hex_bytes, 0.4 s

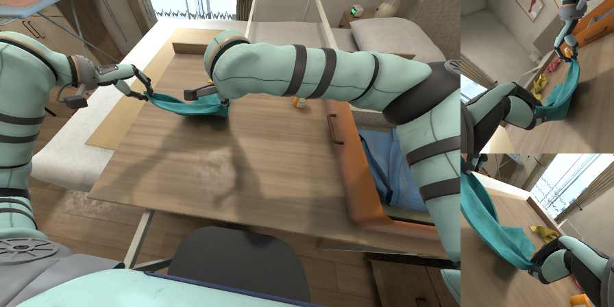R -25 305 340, -5 100 7, -6 -7 100, 1, tips 12 34 103, 17 48 104, 4 48 104. L -234 277 349, 25 95 17, -63 29 -72, 1, tips 12 -33 104, 17 -47 105, 4 -46 104. Base. Head 9 49. Camera 425, -2 86 50, 100 3 0

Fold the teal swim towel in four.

66A8614C27F4856867FFF8008008008008008008008008008C955D5A877685B617FFF800800800800800800800800800800800800800800
